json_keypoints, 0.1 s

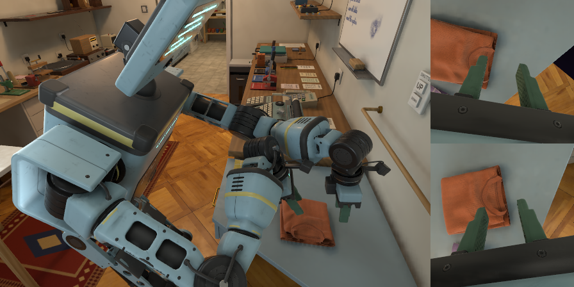R 538 -30 926, 54 3 -84, 0 -100 -4, 40. L 653 -37 924, 14 3 -99, -1 -100 -3, 40. Base. Camera 423 -556 1459, -18 82 -55, 98 19 -4
{"right": {"points": [473.6, -34.0, 1027.0, 537.7, -0.2, 926.8, 538.0, -59.9, 924.7]}, "left": {"points": [635.8, -40.5, 1043.0, 652.5, -66.4, 923.3, 652.9, -6.8, 925.3]}, "base": [0.0, 0.0, 0.000]}

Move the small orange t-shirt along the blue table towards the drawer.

{"right": {"points": [471.5, -28.3, 1029.2, 534.2, 5.8, 928.2, 533.9, -53.9, 925.5]}, "left": {"points": [634.7, -37.0, 1044.0, 650.8, -63.4, 924.3, 652.7, -3.8, 926.3]}, "base": [0.0, 0.2, 0.000]}
